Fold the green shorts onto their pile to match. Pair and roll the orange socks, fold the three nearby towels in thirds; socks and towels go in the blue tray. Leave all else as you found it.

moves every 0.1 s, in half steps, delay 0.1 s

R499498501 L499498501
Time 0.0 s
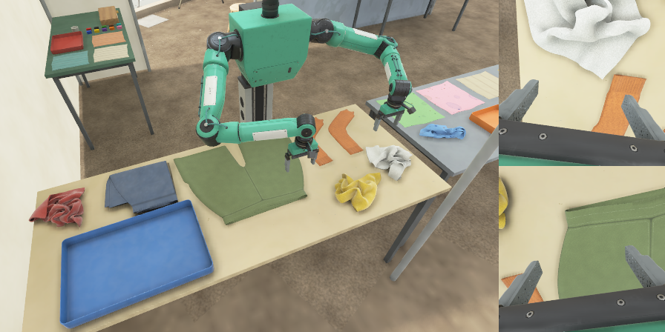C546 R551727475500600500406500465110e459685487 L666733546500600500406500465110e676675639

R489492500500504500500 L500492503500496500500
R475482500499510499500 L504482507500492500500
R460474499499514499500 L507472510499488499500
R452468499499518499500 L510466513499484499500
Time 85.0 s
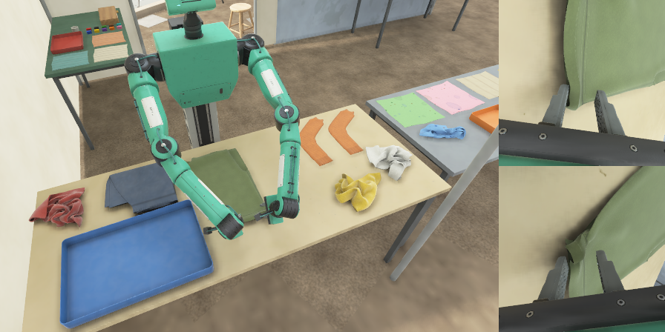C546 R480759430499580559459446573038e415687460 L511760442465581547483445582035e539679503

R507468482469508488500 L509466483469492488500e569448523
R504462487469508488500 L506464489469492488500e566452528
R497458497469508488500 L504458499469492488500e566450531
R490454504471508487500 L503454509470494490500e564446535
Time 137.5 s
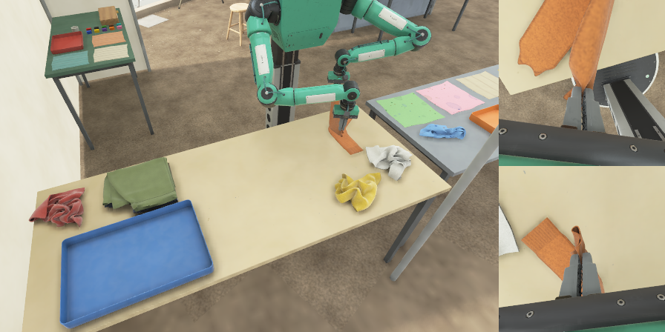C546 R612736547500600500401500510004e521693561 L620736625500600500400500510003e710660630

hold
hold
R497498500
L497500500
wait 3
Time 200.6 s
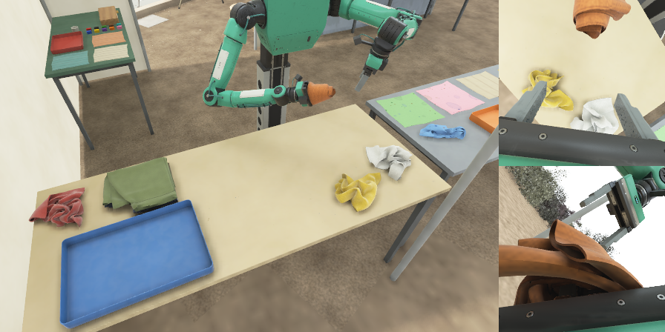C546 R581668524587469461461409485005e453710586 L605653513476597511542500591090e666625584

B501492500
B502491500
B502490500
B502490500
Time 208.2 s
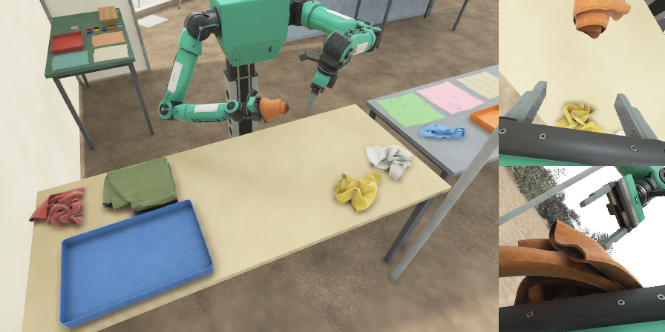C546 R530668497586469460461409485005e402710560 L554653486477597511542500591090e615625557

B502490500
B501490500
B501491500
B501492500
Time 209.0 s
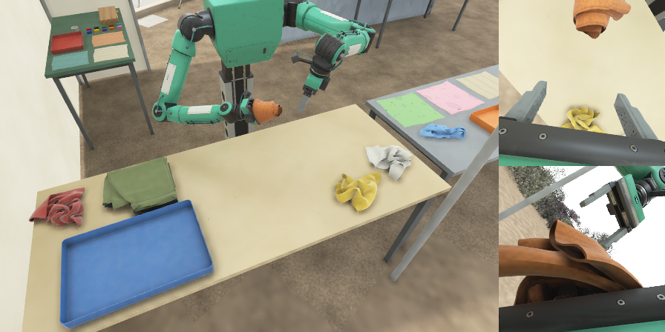C546 R524668494586469460461409485005e396710557 L548653483477597511542500591090e609625553

hold
hold
B500499500
B500498500
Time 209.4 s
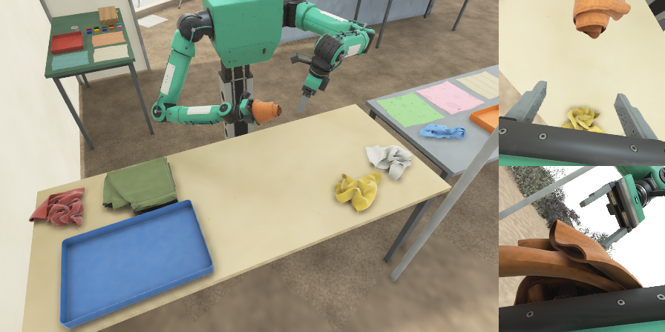C546 R524668494587469460461409485005e396710556 L548653483476597511542500591090e609625553

B500496500
B501495500
B501494500
B501493499
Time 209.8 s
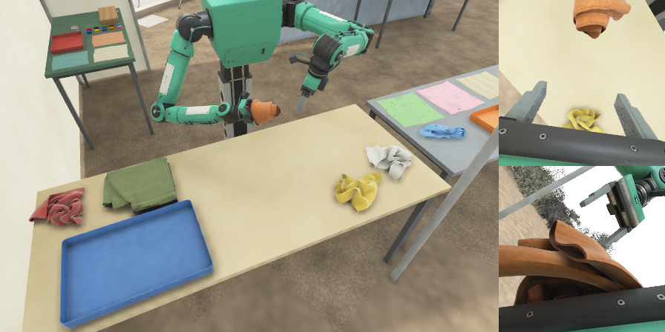C546 R522668493586469460461409485005e394710555 L546653482476597511542500591090e607625552

B501491500
B501491500
B501490500
B502490500
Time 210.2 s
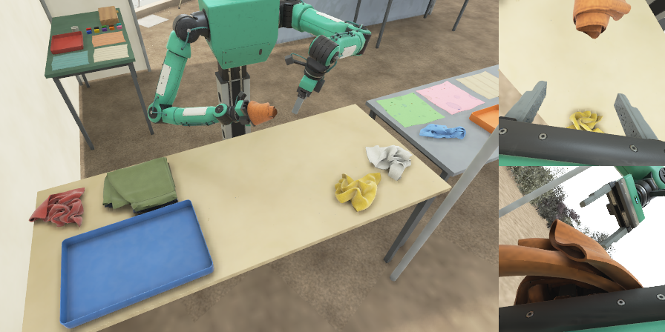C546 R518668491586469460461409485005e390710554 L542653480476597511542500591090e603625550

B502490500
B502490500
B501490500
B501490500
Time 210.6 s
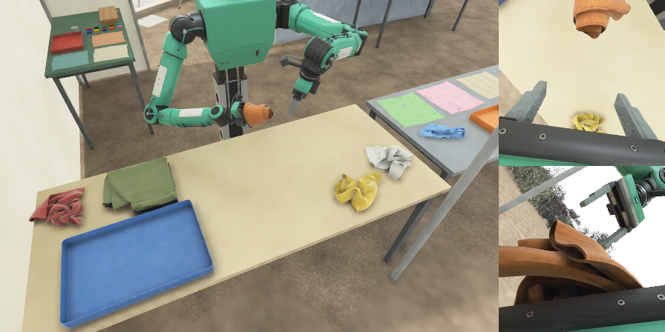C546 R514668489586469460461409485005e387710552 L538653478476597511542500591090e599625548

B501490499
B502491500
B502492500
B501493500
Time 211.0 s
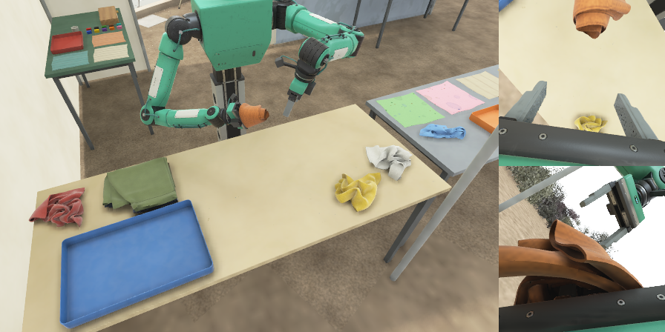C546 R510668487586469460461409485005e383710550 L535653476477597511542500591090e596625546

B501494500
B501496500
B500497500
hold
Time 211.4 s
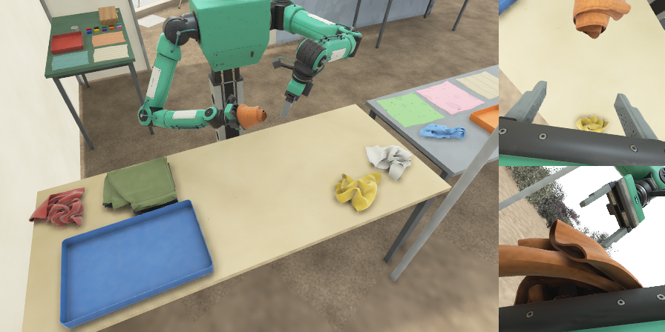C546 R509668486586469460461409485005e381710549 L533653475477597511542500591090e594625545

hold
B501499500
B501498500
B500496500
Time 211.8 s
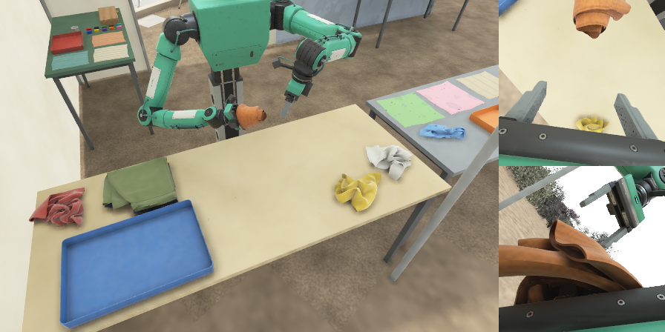C546 R509668486586469460461409485005e381710548 L533653475476597511542500591090e594625545

B500495500
B501494500
B501493500
B501492500
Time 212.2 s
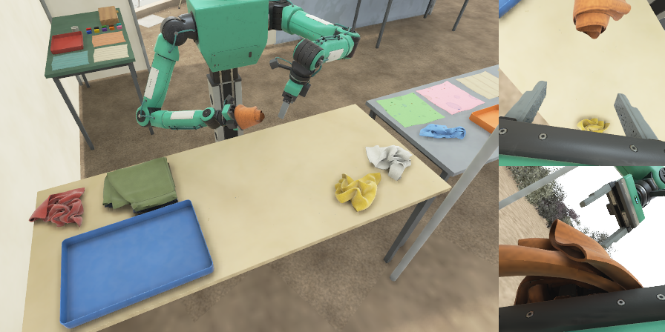C546 R506668485586469460461409485005e378710547 L530653474476597511542500591090e591625544

B502491500
B502490500
B501490500
B501490499
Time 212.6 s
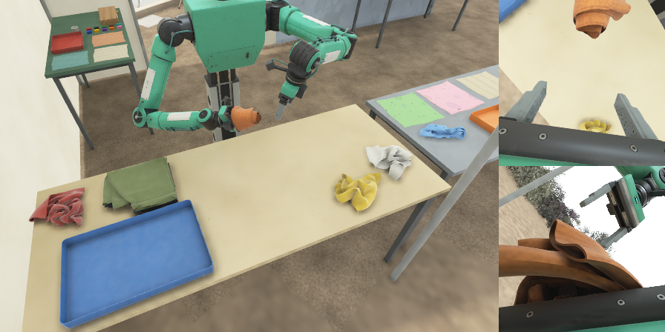C546 R503668483586469460461409485005e375710545 L527653472476597511542500591090e588625542

B502490499
B502490500
B501490500
B501490500
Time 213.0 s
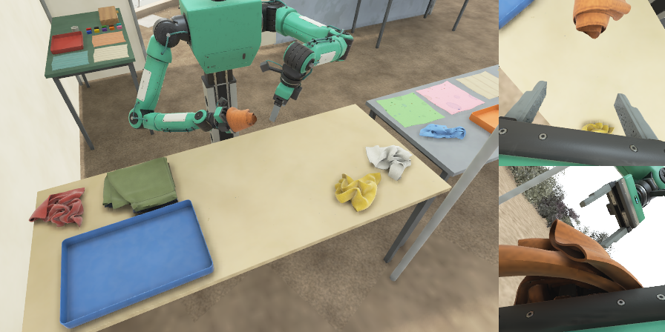C546 R498668480586469460461409485005e371710544 L522653469477597511542500591090e584625540

B502491500
B502492500
B501493500
B500494500
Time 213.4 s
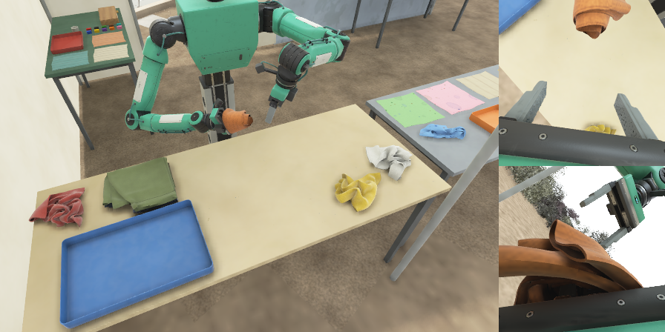C546 R495668479586469460461409485005e367710542 L519653468477597511542500591090e580625538

B500495500
B501496500
hold
hold
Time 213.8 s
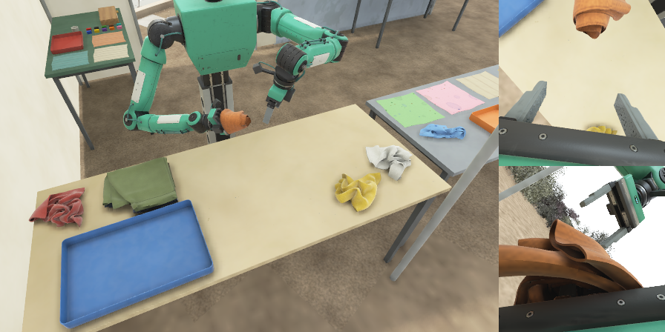C546 R494668478586469460461409485005e366710541 L518653467477597511542500591090e579625537

B500499500
B500498500
B500497500
B501496500
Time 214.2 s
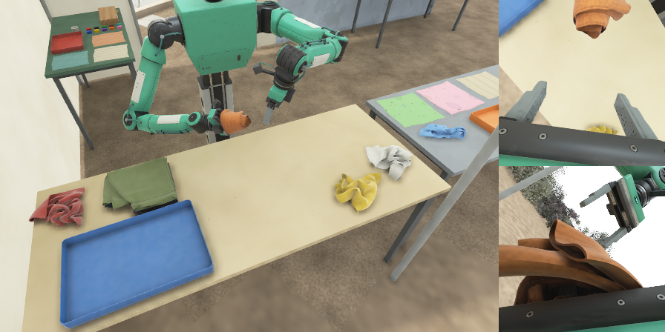C546 R493668478586469460461409486005e365710541 L517653467476597511542500591090e578625537

B501494500
B501493500
B501492500
B501491500
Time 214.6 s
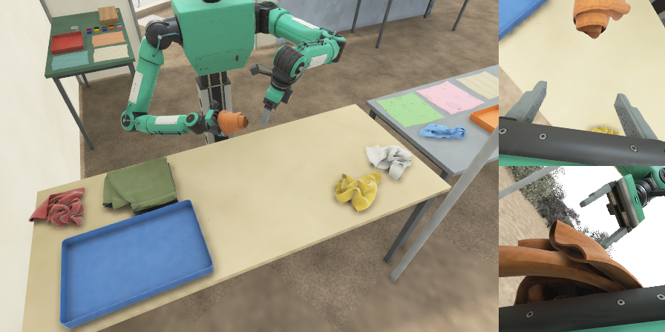C546 R491668476586469460461409485005e363710539 L515653465476597511542500591090e576625535

B501491500
B502490500
B502490500
B502490500
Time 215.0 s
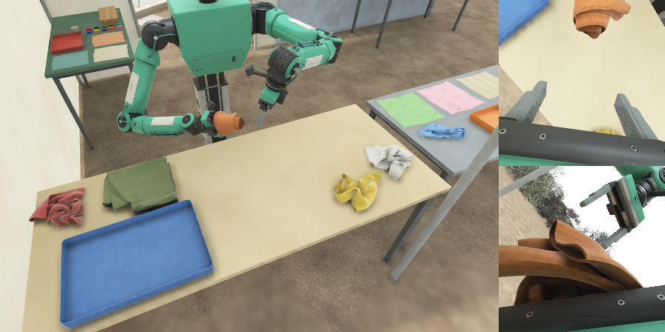C546 R486668474586469460461409485005e359710537 L510653463477597511542500591090e572625533

B501490500
B501489500
B501490500
B502491499
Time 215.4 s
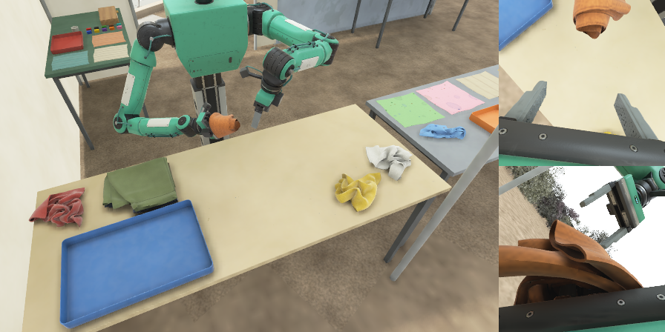C546 R482668472586469460461409486005e355710535 L506653461477597511542500591090e568625532

B502492499
B501492500
B501493500
B501495500
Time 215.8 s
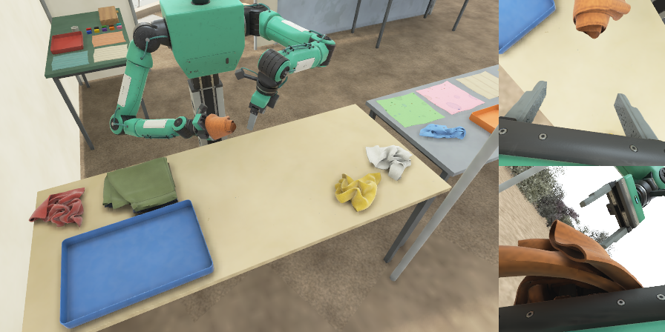C546 R480668471586469460461409486005e352710534 L504653460477597511542500591090e565625530

B500496500
hold
B500498500
hold
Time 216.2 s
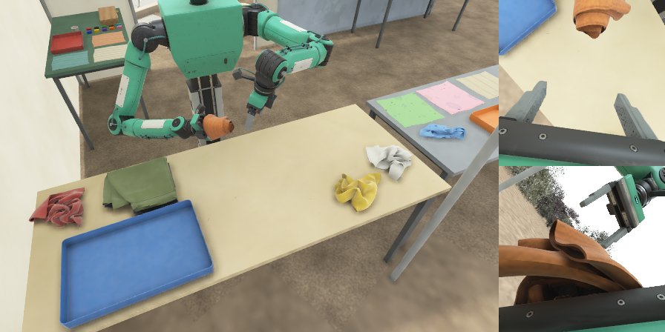C546 R478668470586469460461409486005e351710533 L502653459477597511542500591090e564625529

B501499500
B501498500
B501496500
B500495500
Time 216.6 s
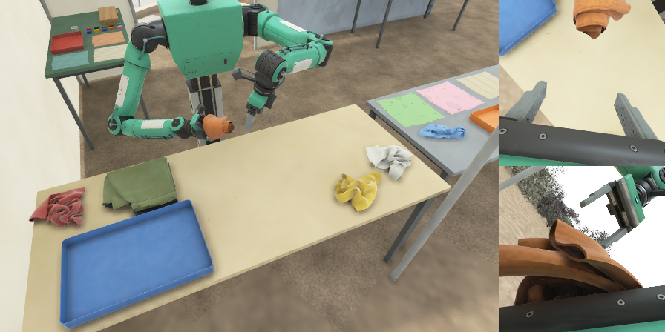C546 R478668470586469460461409486005e350710533 L502653459476597511542500591090e563625529

B501494500
L499498504 B501493500
B501492500
B501491500
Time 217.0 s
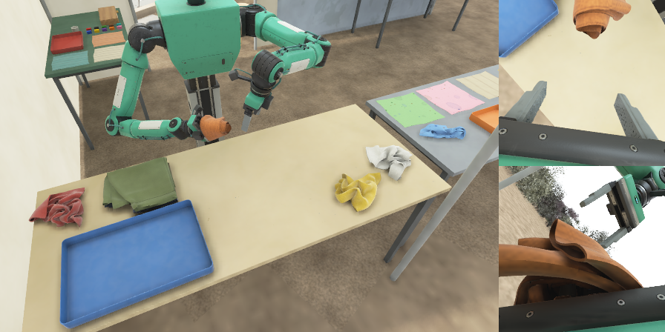C546 R475668468586469460461409486005e347710531 L499653458477597511542500591090e560625527

B502490500
B502489500
B502488500
B502487500
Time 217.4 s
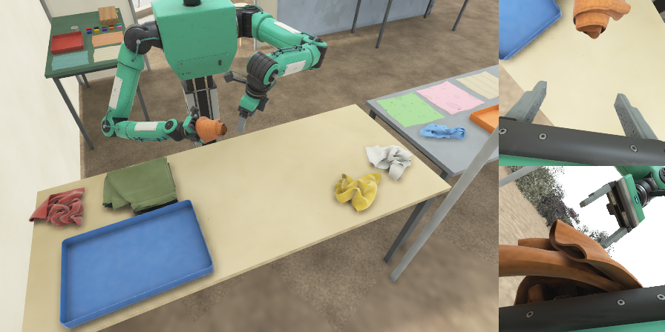C546 R471668466586469460461409486005e343710529 L495653455476597511542500591090e556625525

B502486500
B502485500
B502485500
B502484500
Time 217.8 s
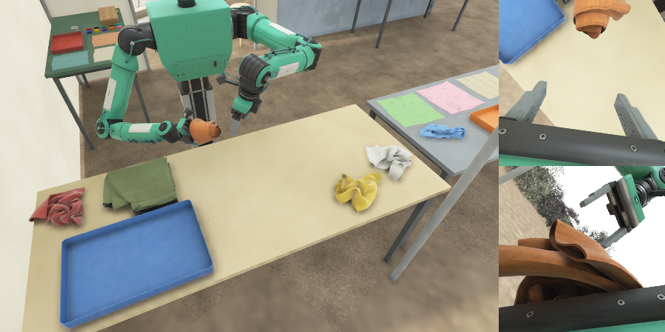C546 R464668463586469460461409486005e337710526 L488653452477597511542500591090e550625522

B502484499
B503484499
B503483500
B502483500
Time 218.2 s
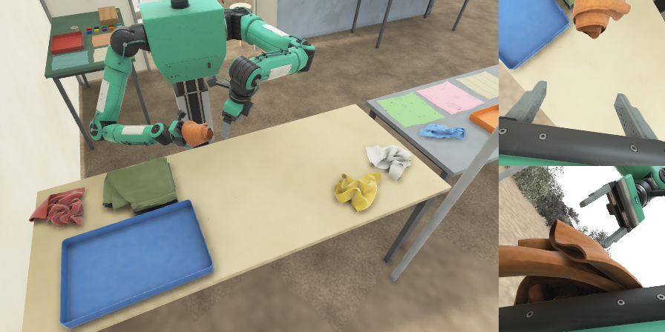C546 R458668459586469460461409486005e331710523 L482653448477597511542500591090e544625519

B502482500
B503482500
B503482500
B502483500
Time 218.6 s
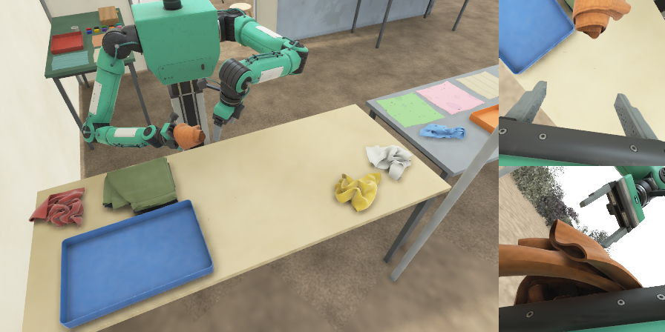C546 R451668456586469460461409486005e324710519 L475653445477597511543500590090e537625515

B502484500
B503484500
B503484500
B502484500
